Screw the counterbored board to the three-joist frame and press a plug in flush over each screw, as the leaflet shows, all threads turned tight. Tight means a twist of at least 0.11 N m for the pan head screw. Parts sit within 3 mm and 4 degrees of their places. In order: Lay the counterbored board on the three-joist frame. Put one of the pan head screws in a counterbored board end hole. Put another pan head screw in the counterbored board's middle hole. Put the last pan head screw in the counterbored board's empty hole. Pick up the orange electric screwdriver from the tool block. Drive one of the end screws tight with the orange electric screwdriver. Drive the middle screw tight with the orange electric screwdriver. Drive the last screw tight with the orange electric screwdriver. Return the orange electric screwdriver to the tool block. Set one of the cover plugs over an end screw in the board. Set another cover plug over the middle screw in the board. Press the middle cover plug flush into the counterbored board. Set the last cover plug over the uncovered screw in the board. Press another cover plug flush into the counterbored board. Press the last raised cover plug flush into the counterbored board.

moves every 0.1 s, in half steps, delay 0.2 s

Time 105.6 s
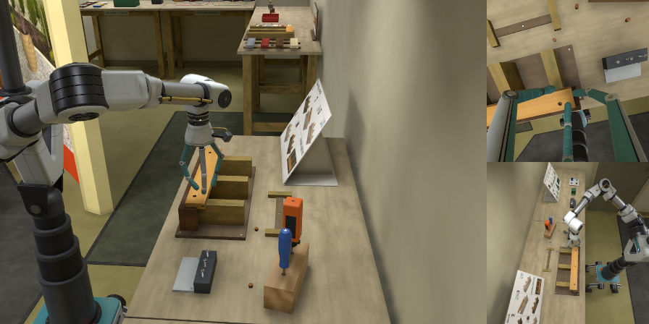C526 R473657540500600501427500431034t500466700i516509699m484509700e421561471

R509512415500450500500t500504499i493496498m507496498
R510514413500452500500t500501500i500501500m500500499e474552437
R511520411498452499500t500502500m498501500e473554439
R512526408498452499500i504502501
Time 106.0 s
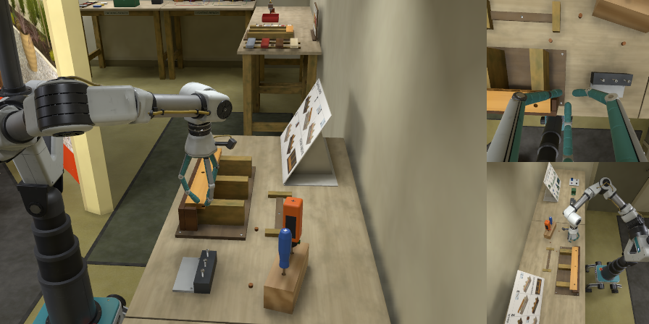C526 R475658526500600501449501414022t500480699i514508699m486508699e417566461

R511536409498452499500
R512546414500454500500
R507554430500460500500
R505558450500468500500
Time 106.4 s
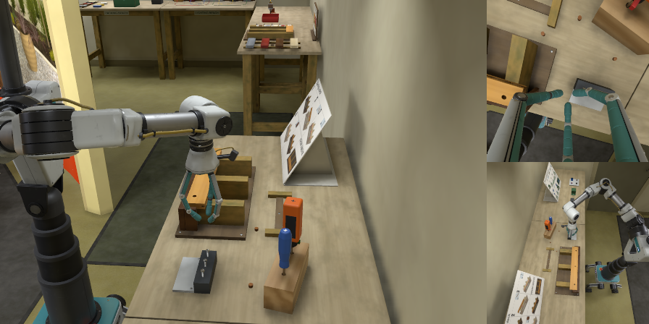C526 R477663511500600500475500403023t500482699i516509699m484509699e412574451

R502546473498478499500
R498528488
R499510497
hold
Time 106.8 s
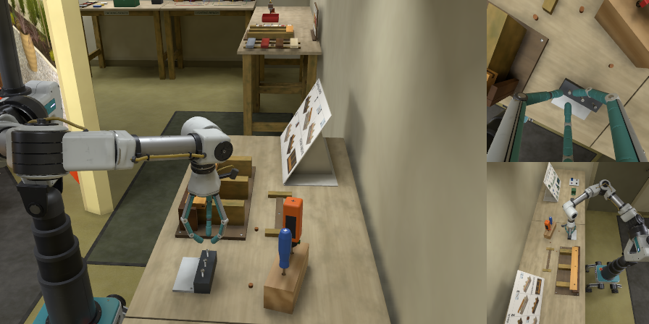C526 R478672501500600501494501400023t500482699i516509699m484509699e410580447

hold
hold
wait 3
R495516502
R492534503e503510499
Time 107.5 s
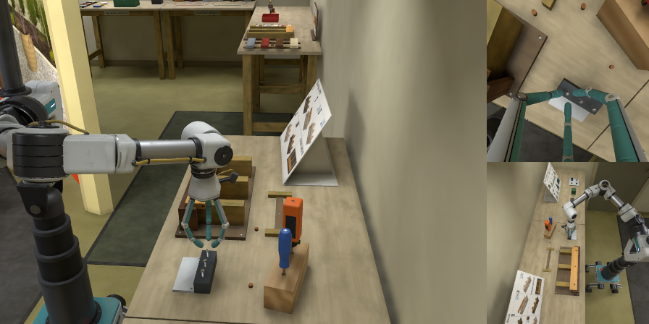C526 R478674500500600500496500400023t500482699i516509699m484509699e410581447

R490548503
R493544501
R495530502
R497514501
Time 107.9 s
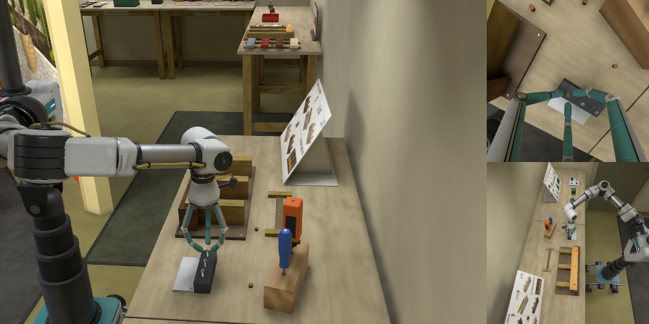C526 R477678500500600500496500400023t500482699i516509699m484509699e410582447

hold
hold
hold
hold
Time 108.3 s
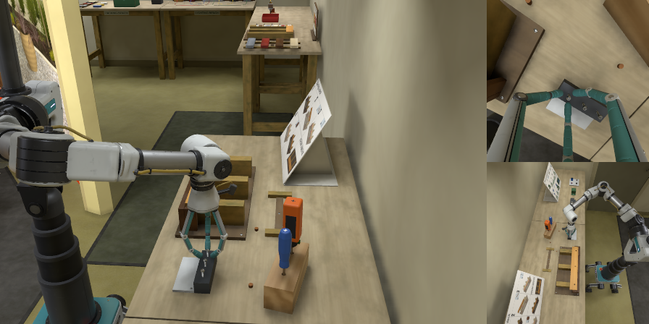C526 R477682500500600500496500400023t500482699i516509699m484509699e411583447

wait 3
Rt500502500i498499500m502499500
Rt500504500i496498500m504498500
R499496502t500504500i496498500
Rt500504500i496498500m503498500
Rt500504500i496498500m503498500
Rt500504500i497498500m503498500
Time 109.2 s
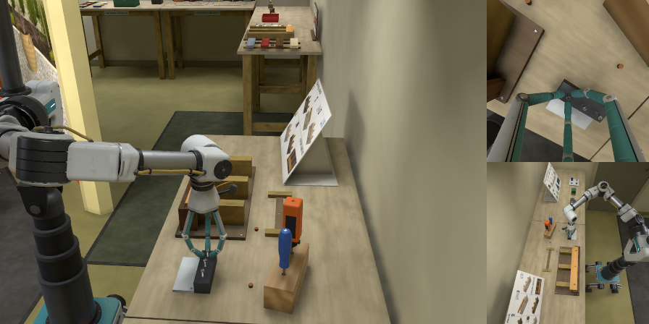C526 R477682500500600500496500400015t500486699i512507699m488507699e411583447

Rt500502499i496498499m504498499
Rt500506498i492495497m508495497
R497494501t500500501i499500500m500499500
R497472501t500503500i496498499m503498499
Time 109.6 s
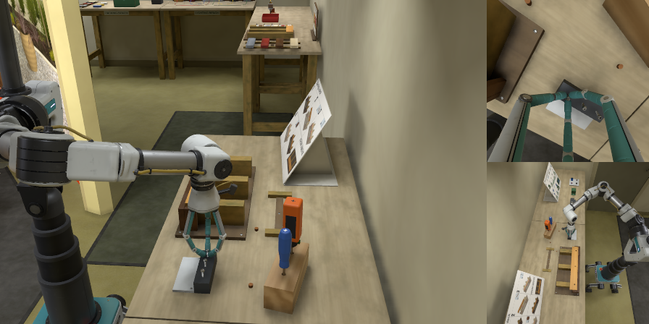C526 R477682500500600500496500400005t500491698i507504699m492505698e411583447

R497446503t500505498i494496497m505497498
R497424507i493496498m507497498
R497414514t500503499i496497499m504498499
R496414535500502500500t500504499i495497498m505497498
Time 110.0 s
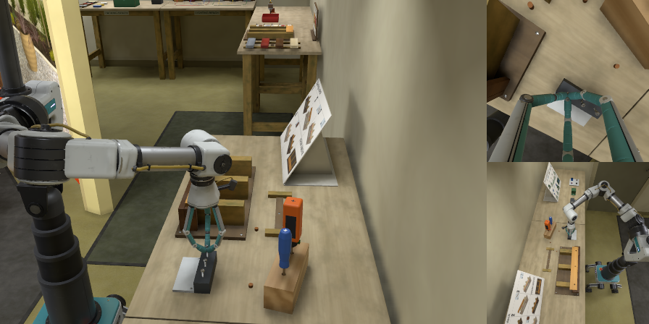C526 R477677500500600500496500400001t500493698i505503698m494503698e410582446

R495416560e515462528
R492422592499504502500t500503500i496498499m503497499e529456544
R491428615499504502500t500502500i498499499m502498499e540454560
R492438631499504502500t500501500m501499500e547460569
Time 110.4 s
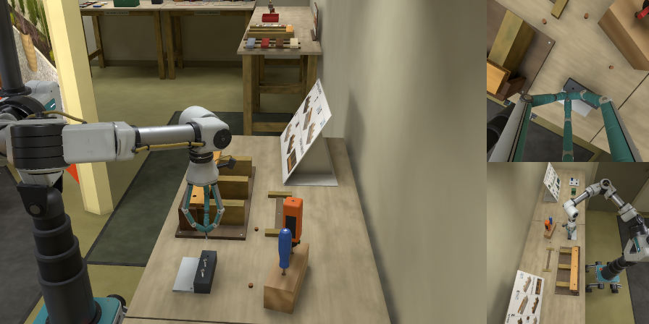C526 R477664506500600500495500400000t500493698i505503698m494503698e410577448

R490446639500506500500i499499500e549462576
R489452643500506500500t500500499i500499500m501500500e547464580
R488456644500506500500e548466589
R487462646500506500500t500499500m500499500e547470595
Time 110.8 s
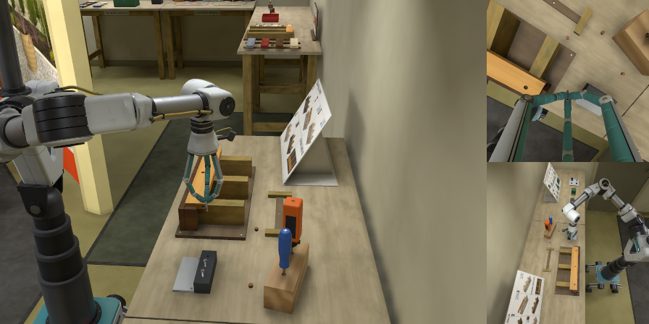C526 R476654527500600500493500400002t500492699i506504699m493504699e417569459

R489466647500506500500t500500501i499500500e546476599
R489470649501506498500t500503500i497499499m503498499e542478604
R487474648501506498500t500503499i498499499m503499499e538482607
R487478648503506499500e534484611
